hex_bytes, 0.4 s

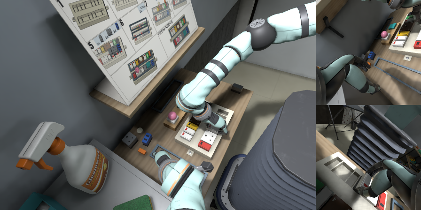R 136 600 332, 3 98 19, 84 8 -54, 40, tips 11 13 104, 17 65 105, 3 65 105. L -47 550 171, 0 100 0, 58 0 -81, 50, tips 13 -8 104, 17 -71 106, 4 -71 105. Base. Camera 671, -11 79 61, 99 14 0

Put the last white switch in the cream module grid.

7DC82B82079C750819B22800800800800800800800800800800800800800800800617800800800800800800800800800800800800
